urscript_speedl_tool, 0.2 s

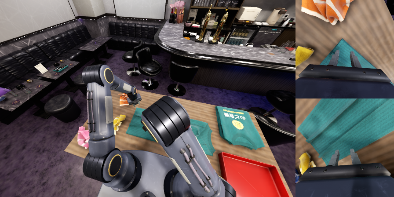R 4 708 307, -3 98 18, 71 15 -69, 35. L -98 715 531, 12 98 14, 91 -17 38, 35. Base. Camera 818, 0 76 65, 100 0 0

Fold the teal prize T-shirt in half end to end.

speedl(in_tool([-0.093, -0.125, 0.024, -0.25, -0.25, -0.46]), a=5) # right
rq_move(173) # right
speedl(in_tool([-0.002, -0.003, 0.018, 0.26, -0.20, 0.54]), a=5) # left
rq_move(173) # left
set_base([0.000, 0.000, 0.00])
